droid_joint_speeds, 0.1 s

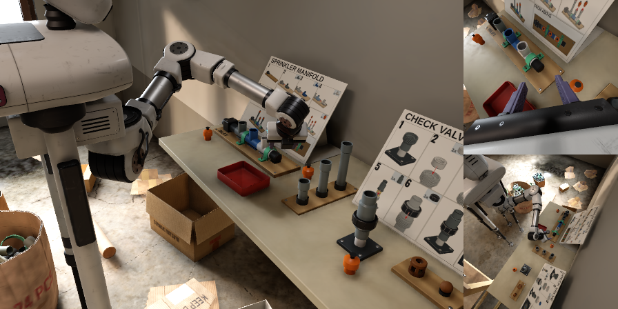R joints -43 115 96 115 103 100 -128, 746 14 120, 36 56 -74, 85 -52 1, 57. Torso joints 519. Base. Camera 38 -832 664, 47 75 -47, 85 -52 1

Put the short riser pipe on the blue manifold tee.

[-0.06, -0.05, -0.26, 0.39, 0.18, -0.09, 0.31, 0.48, -0.003, 0.000, 0.000, 0.00]
